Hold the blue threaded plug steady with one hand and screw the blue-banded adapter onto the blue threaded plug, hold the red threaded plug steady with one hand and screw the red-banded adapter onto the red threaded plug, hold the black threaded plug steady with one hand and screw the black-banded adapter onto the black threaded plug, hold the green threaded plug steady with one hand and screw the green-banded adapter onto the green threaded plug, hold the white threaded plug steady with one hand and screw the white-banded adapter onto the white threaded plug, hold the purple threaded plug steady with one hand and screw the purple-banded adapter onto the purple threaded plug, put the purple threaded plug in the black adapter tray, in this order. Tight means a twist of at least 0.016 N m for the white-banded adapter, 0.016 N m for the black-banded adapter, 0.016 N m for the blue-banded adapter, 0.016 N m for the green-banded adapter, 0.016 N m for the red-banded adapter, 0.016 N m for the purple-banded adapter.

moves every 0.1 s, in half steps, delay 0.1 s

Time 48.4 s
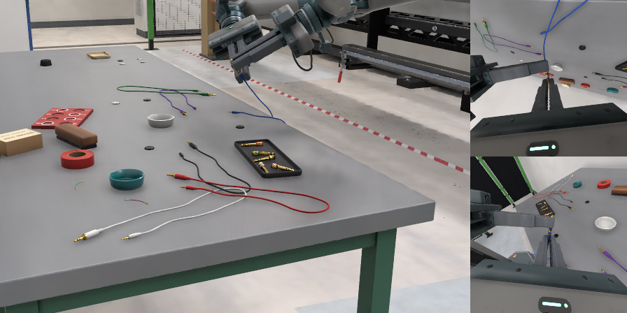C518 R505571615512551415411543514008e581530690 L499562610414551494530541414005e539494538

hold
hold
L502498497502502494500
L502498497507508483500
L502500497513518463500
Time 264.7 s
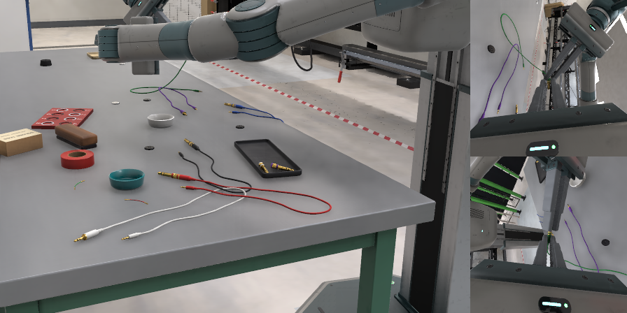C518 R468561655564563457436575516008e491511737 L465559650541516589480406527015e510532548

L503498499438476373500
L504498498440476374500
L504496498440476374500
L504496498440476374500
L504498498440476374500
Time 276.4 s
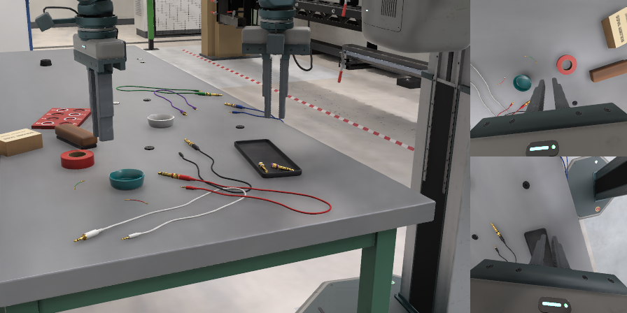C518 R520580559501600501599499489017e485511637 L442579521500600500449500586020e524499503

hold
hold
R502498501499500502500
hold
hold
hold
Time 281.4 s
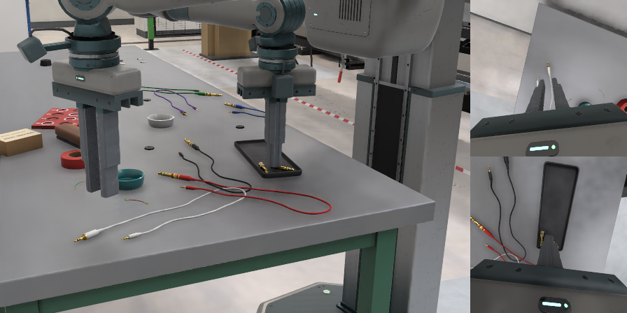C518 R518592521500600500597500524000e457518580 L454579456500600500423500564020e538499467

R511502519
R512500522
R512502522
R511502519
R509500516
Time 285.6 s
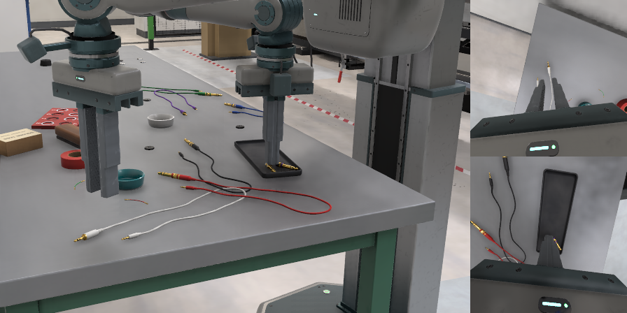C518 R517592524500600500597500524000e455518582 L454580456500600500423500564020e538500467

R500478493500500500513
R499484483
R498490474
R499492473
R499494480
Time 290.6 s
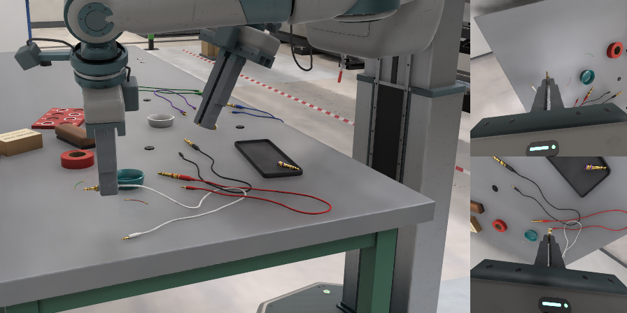C518 R484569504459589482567516428005e456502579 L455580461495595531482469593008e541508465

R403460465426578521500e497496505 L525474535528560530500e509518494
R402460464421574517500e498486503 L525474535527560535500e512524493
R404462463417568517500e500478500 L523476537526558537500
R406464457419560514500e506478494 L525478535526556541500
R411468453426550511500e507488493 L526478534526554541500
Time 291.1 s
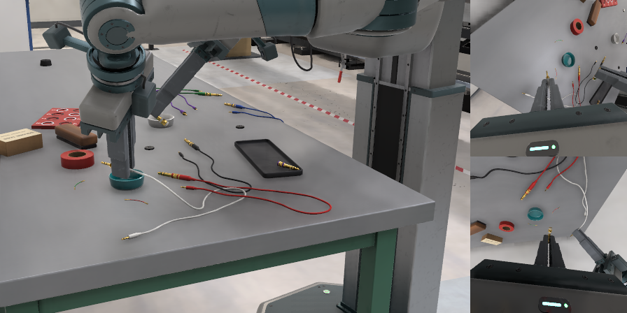C518 R464561496433569471517475405005e455500580 L460575468492585552532453582008e546512462

R434484447442536507500e515508484 L524480533524550540500
R460498447461522505500 L521482530521542538500
R490512457479510503500 L517488525516530530500
R506512473 L512490518512520522500
R511508488 L508492510507512512500
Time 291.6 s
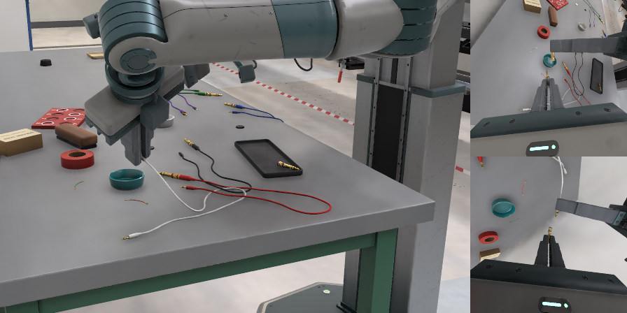C518 R451559484422552466495440420005e460501576 L464571474489572568571458556008e552518460

L503494507
R503500502 L501496506
hold
hold
hold
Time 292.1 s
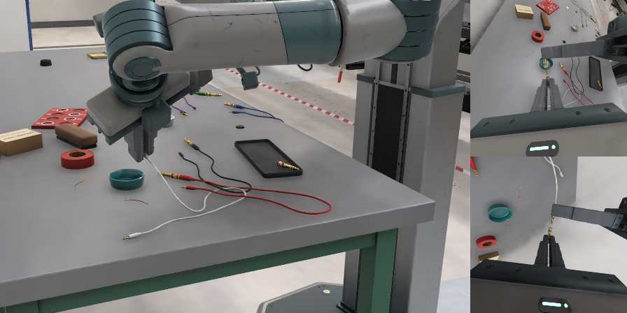C518 R452560483422552465495439421005e460502575 L465571475489571570574459553008e551519460

hold
hold
R503500499497502501500
R507502497497504501500
R511504495
R513506494
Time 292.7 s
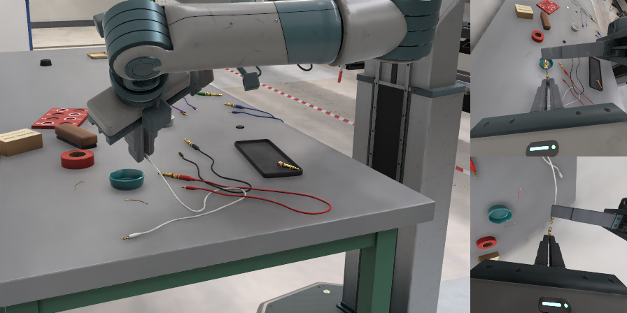C518 R453560482421551466494439421005e462503574 L465571474489571570574459553008e552519460

R513508494
R513508494
R513508494
R511508495
R509506497
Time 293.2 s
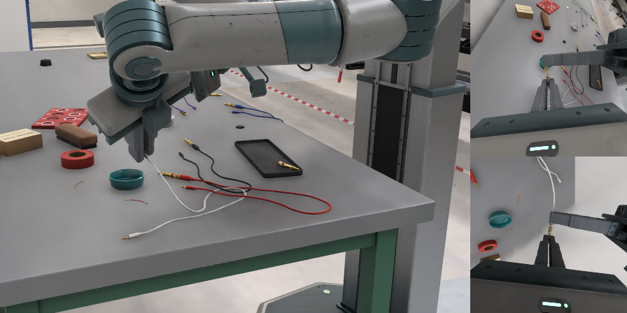C518 R455562480421551466494439421005e464504572 L465571474489571570574459553008e551519460

R506504499
R504500501
hold
hold
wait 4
R503498502500500500517
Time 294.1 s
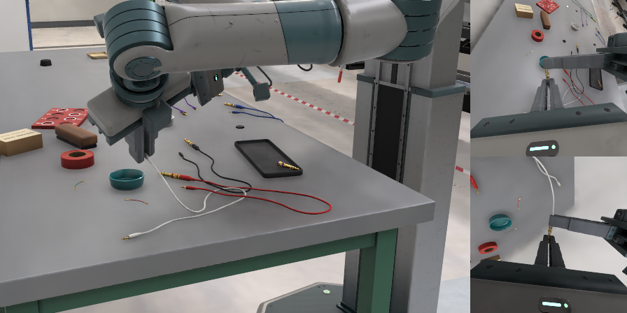C518 R456563480421551466494439421005e465505571 L465571474490571570575459553008e552519460

hold
hold
R501498503
R501498503499496494500
R501498503498488484500
R501500503498474467500
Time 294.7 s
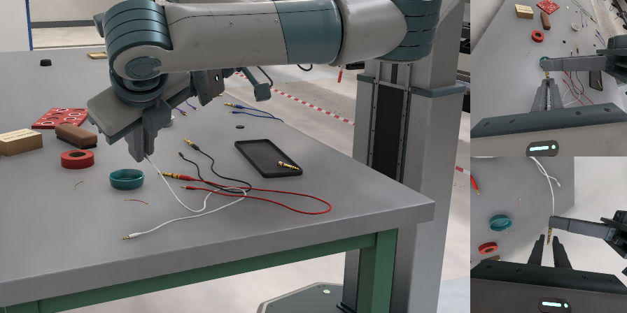C518 R457563479422552466494439421022e465505571 L465571474489571570574459553008e551519460

R504504501496458445500
R507506500494444429500
R511504498492438418500
R512502496490436421500
R512498493488438427500
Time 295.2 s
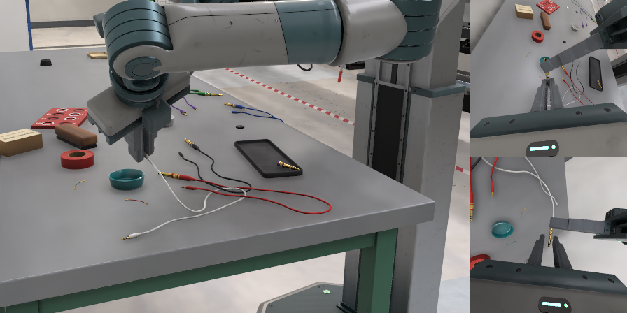C518 R458565479465576446494440420022e444506595 L465571475489571570574459553008e552519460

R511498495486440438500
R508496496485440447500
R507498497484440456500
R505498496482440459500e520596492
R508498496480440468500e539602466
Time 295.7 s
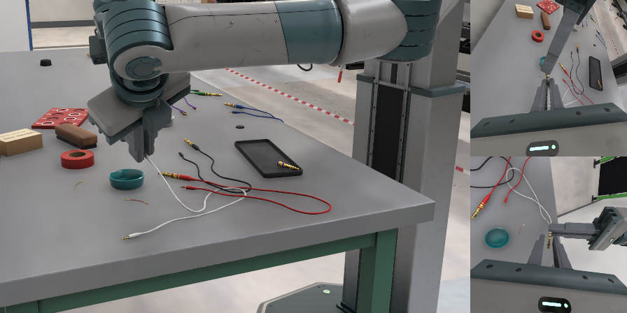C518 R459566478519576438501436423022e438515605 L465571474489571570574459553008e552519460

R509500497479440477500e556592441
R510502499478438486500e565558423
R511502502477440492494
R509502504476446501500
R507498504477458506500
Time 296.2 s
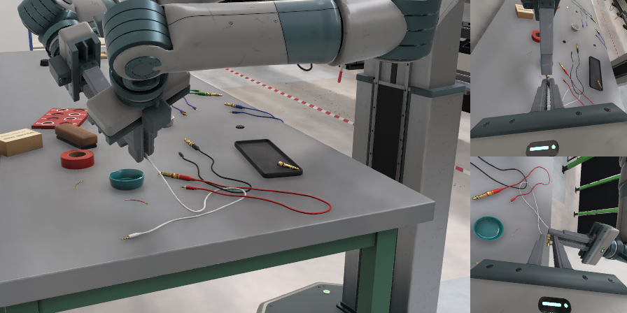C518 R460566477560560447523424439016e450530591 L465571474489571570574459553008e552519460

hold
R502496504
hold
hold
hold
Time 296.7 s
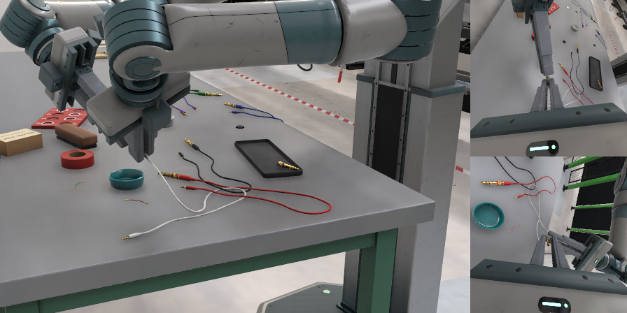C518 R461566477566557451533420450016e453529587 L465571475489571570574459553008e552519460

R502498504500500500492
hold
R504498505501500498500
R502498504524520482500
R502498504554548459500
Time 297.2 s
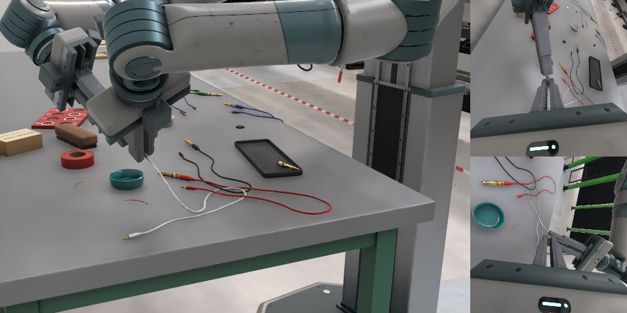C518 R461566477566557451532420449008e453528587 L465571474489571570574459553008e552519460

R502498504579570442500
R502496504590580433500
R502496504592582429500
R502496504592582429500
R502496504592582429500
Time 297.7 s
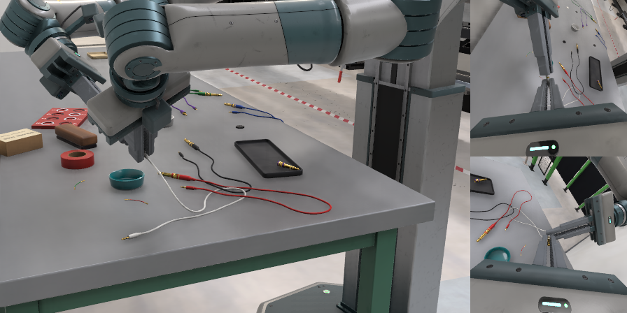C518 R461566477566558452462470412008e453527587 L465571474489571570574459553008e552519460

R502496504592582429500
R502496504592584429500
R502496504592584429500
R502498504592584429500
R502498504592584429500
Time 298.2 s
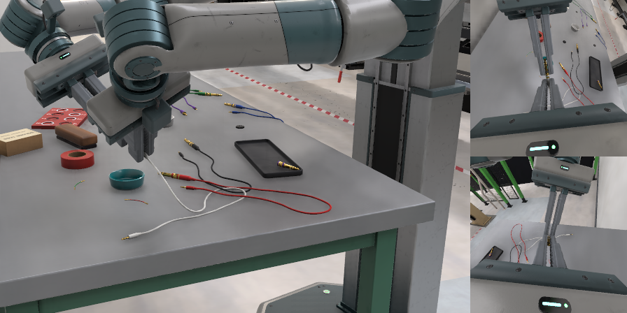C518 R461566477566558452425551458008e452525587 L465571474489571570574459553008e552519460

R502498504592582429500
R502496504592582429500
R502496504592582429500
R502496504594584430500
R502496504594584430500
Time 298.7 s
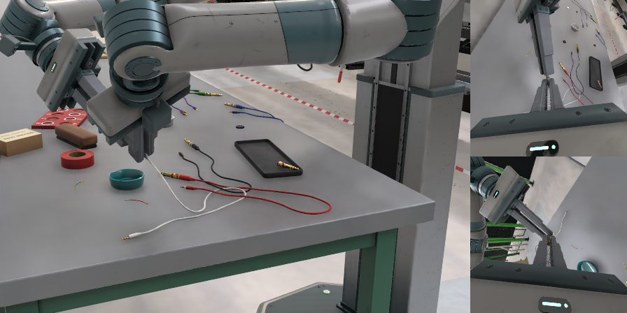C518 R461566477566557452456582537008e452524587 L465571474489571570574459553008e552519460

R502498504594584430500
R502498504592582429500
R501498503592582429500
R501498503592582429500
R502496504594584430500
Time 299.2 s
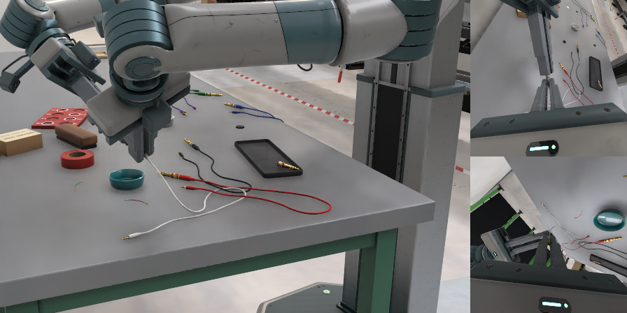C518 R461566476566557452530538587008e451522588 L465571474489571570574459553008e552519460

R501498506594584430500
R501498506594584430500
R501498506592582429500
R502498504592582429500
R502496504592582429500
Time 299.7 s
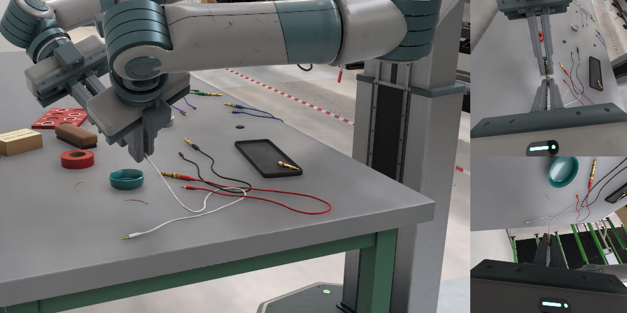C518 R461566477566557452575450543008e450518588 L465571474489571570574459553008e552519460

R502496504591582431500
R501496506568562449500
R501498506539534470500
R501498506514512490500
R502498504
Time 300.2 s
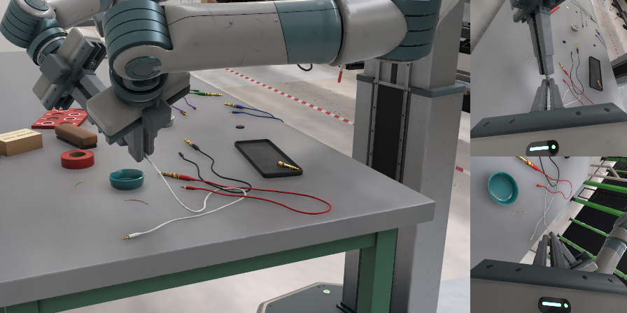C518 R461566477566558451559421486008e449516588 L465571475489571570574459553008e552519460

hold
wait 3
R503496507
hold
hold
hold
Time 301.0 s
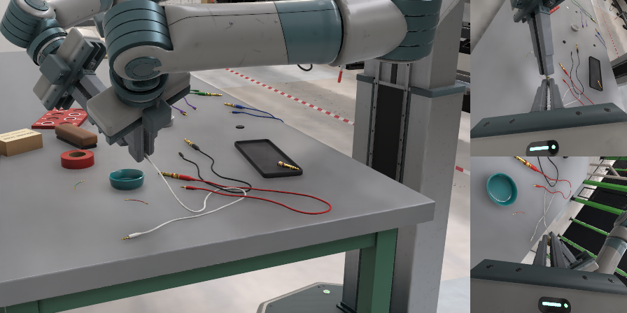C518 R461566477566558451559421486008e449516588 L465571475489571570574459553008e552519460

R504496505470474523506
R504496505441446545500
R504498505415424564500
R502498504409418569500
R502498504406418570500
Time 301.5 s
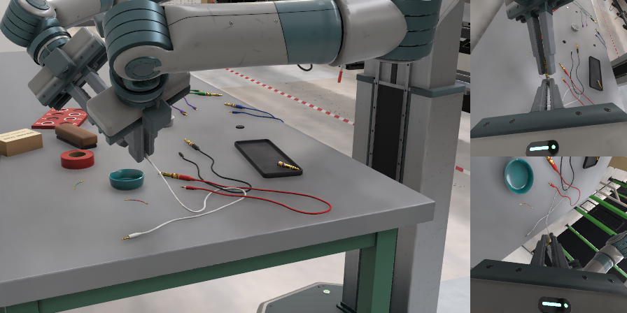C518 R461566477566558452574440530014e450518588 L465571474489571570574459553008e552519460

R502498504408418571500
R501498506408418571500
R502496504405418571500
R502498504405418571500
R502498504405418571500
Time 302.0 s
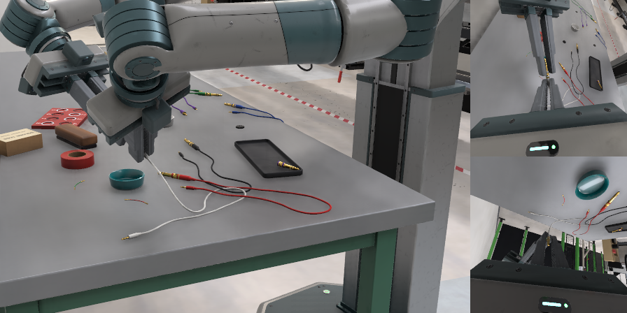C518 R461566477566558452554509584014e450520588 L465571474489571570574459553008e552519460

R501498506408418571500
R502496504408418571500
R502498504408418571500
R502498504405418571500
R502498504406418570500
